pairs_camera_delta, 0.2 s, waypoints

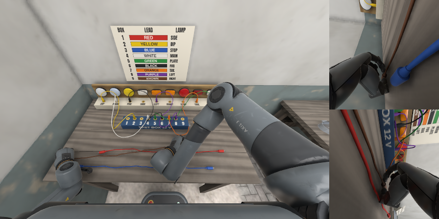R 119 211 645, 74 38 56, 6 -86 50, 7, tips 16 29 108, 25 62 109, 6 44 75, -13 40 67. L -547 272 593, -74 51 45, 29 84 -47, 6, tips 17 -31 108, 25 -62 109, 6 -44 75, -13 -40 67. Base. Head 0 49. Camera 631, 0 -66 -75

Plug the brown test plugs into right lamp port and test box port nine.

R: position x=+0 y=+2 z=+2 rotation rx=+0.4 ry=+0.0 rz=+0.0 grip=-7 thumb thumb_x=+1 thumb_y=+5 thumb_z=+0 index index_x=+0 index_y=-5 index_z=+0 middle middle_x=+0 middle_y=-1 middle_z=+0 ring ring_x=+0 ring_y=+0 ring_z=+1 | L: position x=-1 y=+3 z=+3 rotation rx=-0.8 ry=+0.4 rz=-0.3 grip=-6 thumb thumb_x=+1 thumb_y=-5 thumb_z=+0 index index_x=+0 index_y=+4 index_z=+1 middle middle_x=+0 middle_y=+0 middle_z=+1 ring ring_x=+0 ring_y=+0 ring_z=+1 | base forward=+0 left=+0 turn_left=+0.0 | head pan=+0.1 tilt=+0.0
